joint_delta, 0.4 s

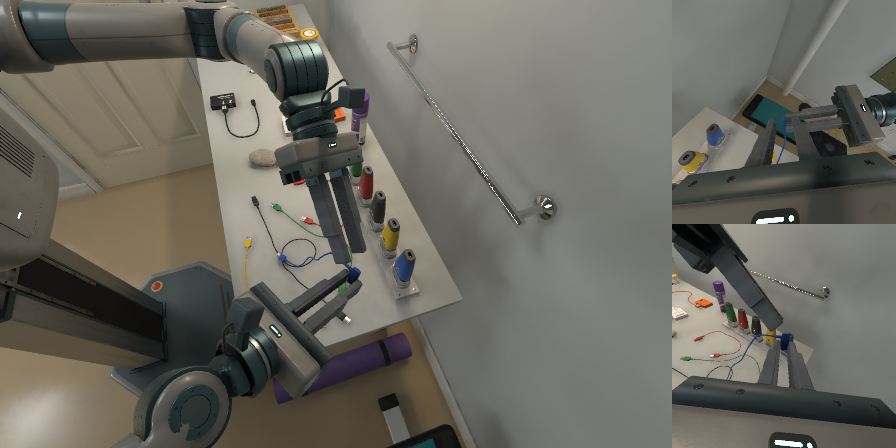R joints -50 100 37 133 -149 25 -118, 594 -322 243, 78 42 -47, 47 -88 0, 14. L joints 82 3 -73 84 88 -55 27, 609 -286 282, 4 -78 -62, -78 -42 47, 30. Torso joints 758. Camera 530 -470 697, 15 48 -86, 95 -31 -1

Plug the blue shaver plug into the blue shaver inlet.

R500500500500500500500496 L490476496467499505477492
